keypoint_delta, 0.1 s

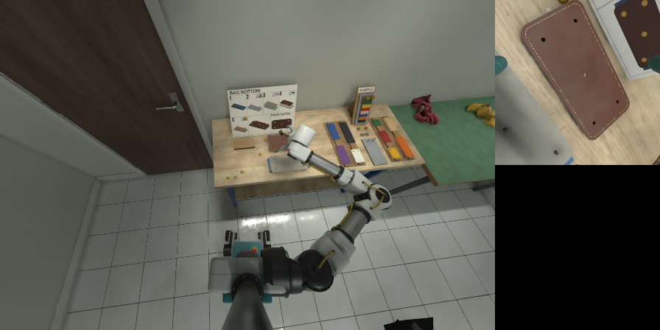R 241 828 549, 3 88 47, 82 -29 50, 168, tips 0 -90 200, 79 46 200, -78 45 200. Base. Camera 1782, 0 90 44, 100 0 0

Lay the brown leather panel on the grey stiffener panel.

R501505510495502487503508496t500500500i500500500m500500500 B500500500
